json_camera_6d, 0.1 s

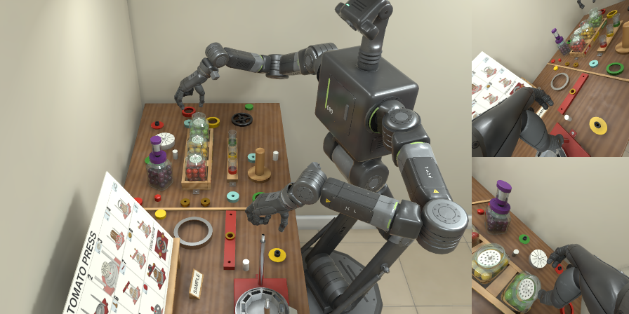R -170 -200 1855, 0 78 63, -99 9 -11, 54, tips 15 12 124, 24 81 125, 6 81 125, -10 40 66, -21 39 60. L 90 183 1337, -1 77 63, 91 27 -32, 60, tips 15 -9 124, 24 -85 125, 6 -85 125, -10 -40 66, -21 -39 59. Base. Camera 1191, 0 -78 -63
{"right": {"position": [-0.170, -0.200, 1.855], "rotation": [0.141, 0.622, -0.770, -0.990, 0.087, -0.111], "gripper": 0.054, "thumb": [0.015, 0.012, 0.124], "index": [0.024, 0.081, 0.125], "middle": [0.006, 0.081, 0.125], "ring": [-0.010, 0.040, 0.066], "little": [-0.021, 0.039, 0.060]}, "left": {"position": [0.090, 0.183, 1.337], "rotation": [0.423, -0.572, 0.703, 0.906, 0.273, -0.324], "gripper": 0.060, "thumb": [0.015, -0.009, 0.124], "index": [0.024, -0.085, 0.125], "middle": [0.006, -0.085, 0.125], "ring": [-0.010, -0.040, 0.066], "little": [-0.021, -0.039, 0.059]}, "base": [0.000, 0.000, 0.000]}

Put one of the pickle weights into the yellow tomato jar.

{"right": {"position": [-0.181, -0.209, 1.910], "rotation": [0.149, 0.621, -0.770, -0.989, 0.092, -0.117], "gripper": 0.054, "thumb": [0.015, 0.012, 0.124], "index": [0.023, 0.082, 0.125], "middle": [0.006, 0.081, 0.125], "ring": [-0.010, 0.040, 0.066], "little": [-0.021, 0.039, 0.060]}, "left": {"position": [0.090, 0.183, 1.337], "rotation": [0.423, -0.571, 0.703, 0.906, 0.273, -0.323], "gripper": 0.060, "thumb": [0.015, -0.009, 0.124], "index": [0.024, -0.085, 0.125], "middle": [0.006, -0.084, 0.125], "ring": [-0.010, -0.040, 0.065], "little": [-0.021, -0.039, 0.059]}, "base": [0.000, 0.000, 0.000]}
